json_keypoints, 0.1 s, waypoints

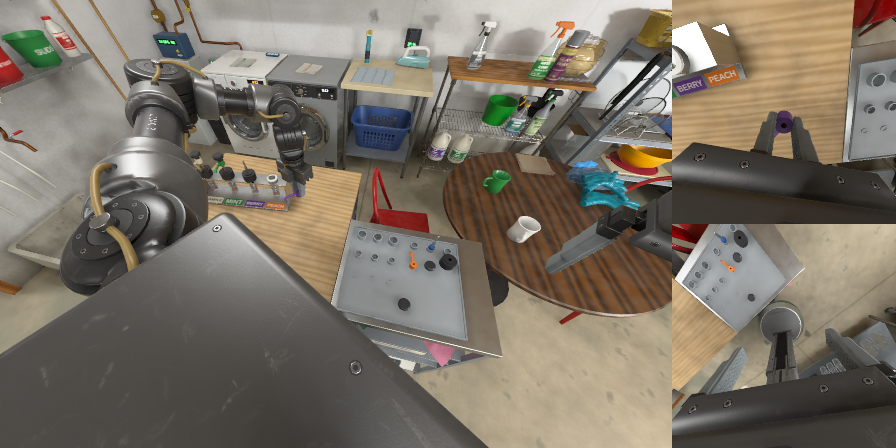R 367 -123 1359, 0 0 -100, 0 -100 0, 110. L 436 515 1043, 0 0 -100, 11 -99 0, 22. Base. Head 42 53. Camera 106 50 1593, 45 40 -80, 66 -75 0
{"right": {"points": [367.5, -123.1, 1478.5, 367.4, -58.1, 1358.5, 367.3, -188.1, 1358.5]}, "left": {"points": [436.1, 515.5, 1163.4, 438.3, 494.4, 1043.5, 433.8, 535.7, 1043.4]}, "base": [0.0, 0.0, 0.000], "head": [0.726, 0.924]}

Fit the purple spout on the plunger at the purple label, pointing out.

{"right": {"points": [367.4, -123.3, 1478.7, 367.4, -58.4, 1358.7, 367.2, -188.4, 1358.7]}, "left": {"points": [422.5, 611.3, 1185.3, 431.2, 595.6, 1065.3, 415.0, 627.5, 1065.3]}, "base": [0.3, 0.0, 0.000], "head": [0.718, 0.924]}
